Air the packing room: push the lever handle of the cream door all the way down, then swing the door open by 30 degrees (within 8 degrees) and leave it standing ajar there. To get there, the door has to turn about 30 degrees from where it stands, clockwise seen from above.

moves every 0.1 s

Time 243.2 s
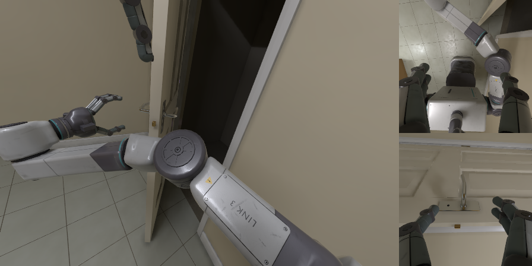C528 R433558365546495589491400499100t500441646i512558647m488558647e501546302 L466500288500600500583500556126t500575645i512426647m488426647e431486212

hold
hold
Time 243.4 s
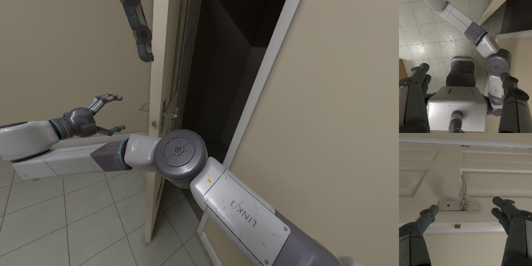C528 R433558365546495589491400499100t500441646i512558647m488558647e501546302 L466500288500600500583500556126t500575645i512426647m488426647e431486212

hold
hold
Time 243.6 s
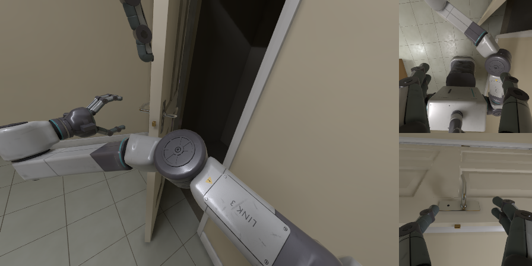C528 R433558365546495589491400499100t500441646i512558647m488558647e501546302 L466500288500600500583500556126t500575645i512426647m488426647e431486212

hold
hold
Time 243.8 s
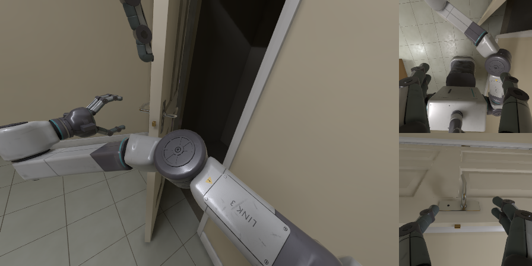C528 R433558365546495589491400499100t500441646i512558647m488558647e501546302 L466500288500600500583500556126t500575645i512426647m488426647e431486212

hold
hold
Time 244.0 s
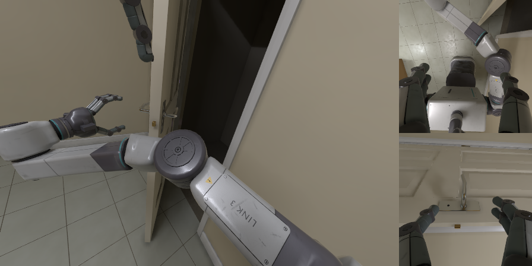C528 R433558365546495589491400499100t500441646i512558647m488558647e501546302 L466500288500600500583500556126t500575645i512426647m488426647e431486212

done
